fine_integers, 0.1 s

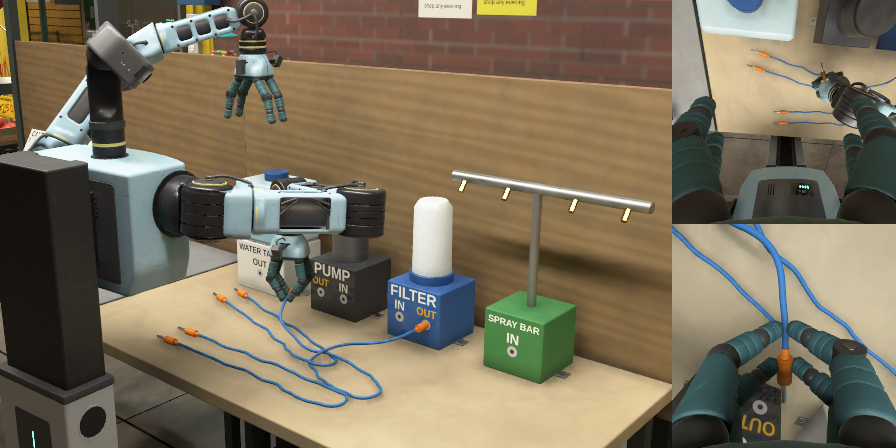R 404 -129 86, -6 -2 -100, -36 93 1, 1, tips 18 -8 132, 19 10 132, -19 13 130, -19 -12 130. L 468 16 456, 0 0 -100, 0 -100 0, 112, tips 19 66 131, 19 -66 131, -19 -66 131, -19 66 131. Base. Camera -929 -1292 735, 76 59 -27, 61 -79 -1
40384,-12931,8571,5648,-30303,78,127,1833,-758,13244,1857,989,13239,-1857,1278,12966,-1857,-1155,12956,46773,1625,45637,-31413,2,26,11170,1855,6610,13105,1857,-6607,13104,-1857,-6608,13104,-1857,6613,13102,0,0,0

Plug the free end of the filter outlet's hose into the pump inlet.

41560,-16854,6405,836,-30843,38,0,1843,3122,10084,1857,-3956,8078,-1857,-3269,8818,-1857,3330,8820,46772,1586,45632,-31399,2,36,11170,1855,6610,13105,1857,-6607,13104,-1857,-6608,13104,-1857,6613,13102,7,1,2
